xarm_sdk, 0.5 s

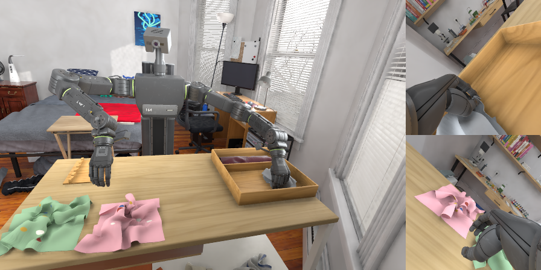R 629 -207 72, 7 0 -100, 100 0 7, 32, tips 13 17 105, 18 62 105, 3 62 105, -11 62 103, -23 64 92. L 676 430 23, 1 0 -100, -98 18 -1, 0, tips 15 -42 101, 19 -50 106, 3 -44 105, -11 -40 102, -23 -42 92. Base. Camera 1273 -71 499, -89 26 -37, 25 96 8
right.set_servo_cartesian([628.9, -207.1, 71.7, 176.2, -0.1, 90.2])
right.set_gripper_position(342)
right.move_thumb(12.7, 16.8, 104.6)
right.move_index(17.9, 62.0, 105.4)
right.move_middle(3.2, 61.8, 105.2)
right.move_ring(-10.7, 61.8, 102.6)
right.move_little(-23.4, 63.5, 91.7)
left.set_servo_cartesian([676.2, 430.0, 22.9, -179.6, 0.3, -100.1])
left.set_gripper_position(0)
left.move_thumb(15.0, -42.2, 100.9)
left.move_index(18.8, -50.0, 106.3)
left.move_middle(3.0, -44.1, 104.8)
left.move_ring(-10.8, -40.2, 102.5)
left.move_little(-22.8, -41.9, 91.6)
base.move(0.0, 0.0, 0.0)

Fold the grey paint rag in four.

right.set_servo_cartesian([628.8, -207.1, 71.8, 176.2, -0.1, 90.2])
right.set_gripper_position(343)
right.move_thumb(12.8, 17.4, 104.5)
right.move_index(17.9, 62.1, 105.4)
right.move_middle(3.2, 62.1, 105.3)
right.move_ring(-10.6, 61.9, 102.6)
right.move_little(-23.4, 63.7, 91.7)
left.set_servo_cartesian([672.1, 430.4, 56.6, -178.0, 0.4, -100.0])
left.move_thumb(18.5, -69.7, 81.6)
left.move_index(15.5, -23.6, 93.1)
left.move_middle(4.3, -34.8, 99.7)
left.move_ring(-10.8, -39.2, 102.4)
left.move_little(-22.8, -40.9, 91.6)
base.move(-0.1, 0.0, 0.0)
